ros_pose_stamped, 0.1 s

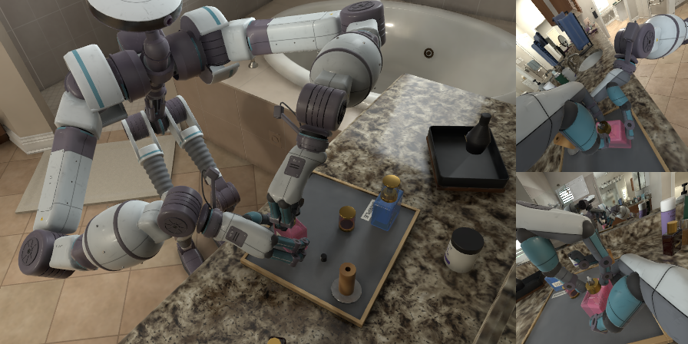R 780 25 59, -5 79 -61, 100 7 0, 67, tips 22 13 153, 30 100 154, 6 101 154. L 781 29 113, 1 -2 -100, -47 88 -2, 14, tips 20 -33 153, 24 -80 154, 9 -55 88. Camera 1270 -264 809, -65 31 -69, 52 85 -10
right_pose: {position: {x: 0.7805, y: 0.0245, z: 0.0589}, orientation: {x: -0.611, y: -0.655, z: -0.304, w: 0.324}}
right_gripper: {position: 0.0667}
right_thumb: {thumb_x: 0.0216, thumb_y: 0.0135, thumb_z: 0.1532}
right_index: {index_x: 0.0300, index_y: 0.1003, index_z: 0.1542}
right_middle: {middle_x: 0.0058, middle_y: 0.1008, middle_z: 0.1542}
left_pose: {position: {x: 0.7812, y: 0.0286, z: 0.1134}, orientation: {x: -0.242, y: 0.970, z: -0.008, w: 0.002}}
left_gripper: {position: 0.0143}
left_thumb: {thumb_x: 0.0196, thumb_y: -0.0329, thumb_z: 0.1526}
left_index: {index_x: 0.0240, index_y: -0.0803, index_z: 0.1545}
left_middle: {middle_x: 0.0089, middle_y: -0.0550, middle_z: 0.0880}

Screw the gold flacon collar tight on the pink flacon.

right_pose: {position: {x: 0.7805, y: 0.0245, z: 0.0590}, orientation: {x: -0.611, y: -0.655, z: -0.304, w: 0.325}}
right_gripper: {position: 0.0517}
right_thumb: {thumb_x: 0.0215, thumb_y: 0.0315, thumb_z: 0.1520}
right_index: {index_x: 0.0293, index_y: 0.0882, index_z: 0.1528}
right_middle: {middle_x: 0.0061, middle_y: 0.0938, middle_z: 0.1531}
left_pose: {position: {x: 0.7811, y: 0.0284, z: 0.1135}, orientation: {x: -0.242, y: 0.970, z: -0.009, w: 0.002}}
left_gripper: {position: 0.0000}
left_thumb: {thumb_x: 0.0205, thumb_y: -0.0500, thumb_z: 0.1487}
left_index: {index_x: 0.0256, index_y: -0.0634, index_z: 0.1506}
left_middle: {middle_x: 0.0089, middle_y: -0.0550, middle_z: 0.0881}
